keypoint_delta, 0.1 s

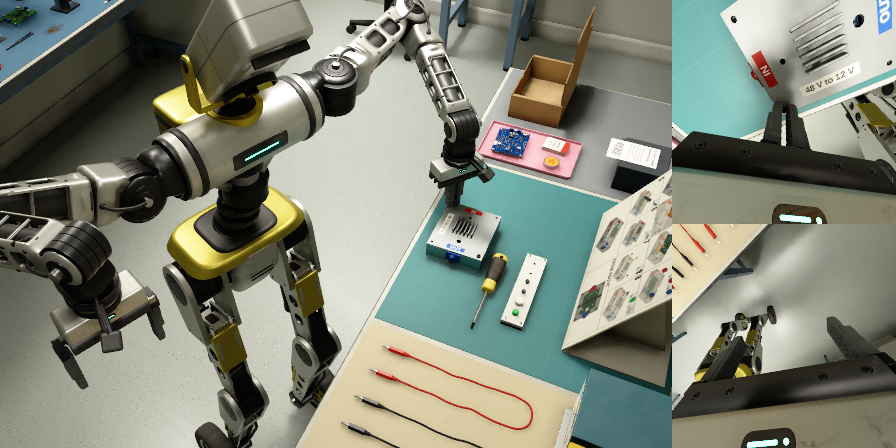R -318 806 553, 0 100 0, -76 0 -65, 110. L 244 1097 1163, 1 100 0, -91 1 -41, 7. Base. Camera 2005, -2 71 70, 100 2 0

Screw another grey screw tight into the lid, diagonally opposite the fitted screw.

R500500500 L500501501504500514494500487 B500500500
